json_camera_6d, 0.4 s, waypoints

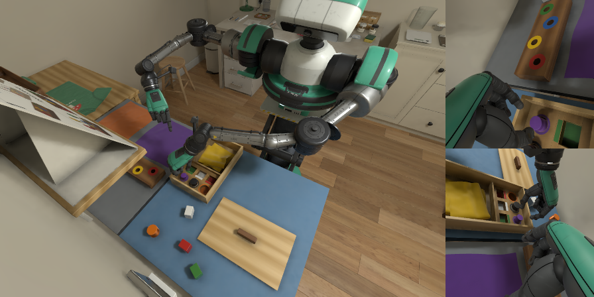R -241 -120 868, 2 63 78, 41 70 -58, 66, tips 15 -8 124, 15 103 125, 6 44 75, -10 40 67, -22 39 60. L -165 83 802, 2 64 77, 97 -18 13, 18, tips 15 -24 124, 15 -70 126, 7 -43 74, -10 -40 66, -22 -39 59. Base. Camera 1534, -3 -64 -77
{"right": {"position": [-0.241, -0.120, 0.868], "rotation": [0.911, -0.329, 0.247, 0.411, 0.702, -0.581], "gripper": 0.066, "thumb": [0.015, -0.008, 0.124], "index": [0.015, 0.103, 0.125], "middle": [0.006, 0.044, 0.075], "ring": [-0.010, 0.040, 0.067], "little": [-0.022, 0.039, 0.060]}, "left": {"position": [-0.165, 0.083, 0.802], "rotation": [-0.222, -0.745, 0.629, 0.975, -0.182, 0.129], "gripper": 0.018, "thumb": [0.015, -0.024, 0.124], "index": [0.015, -0.070, 0.126], "middle": [0.007, -0.043, 0.074], "ring": [-0.010, -0.040, 0.066], "little": [-0.022, -0.039, 0.059]}, "base": [0.000, 0.000, 0.000]}

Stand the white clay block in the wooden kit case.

{"right": {"position": [-0.220, -0.059, 0.837], "rotation": [0.951, -0.252, 0.179, 0.309, 0.734, -0.605], "gripper": 0.043, "thumb": [0.015, 0.007, 0.124], "index": [0.015, 0.087, 0.125], "middle": [0.006, 0.044, 0.075], "ring": [-0.010, 0.040, 0.066], "little": [-0.021, 0.039, 0.061]}, "left": {"position": [-0.120, 0.075, 0.760], "rotation": [-0.222, -0.749, 0.624, 0.975, -0.185, 0.125], "gripper": 0.018, "thumb": [0.015, -0.024, 0.124], "index": [0.015, -0.070, 0.126], "middle": [0.007, -0.044, 0.074], "ring": [-0.010, -0.040, 0.066], "little": [-0.021, -0.039, 0.059]}, "base": [-0.001, 0.000, 0.000]}
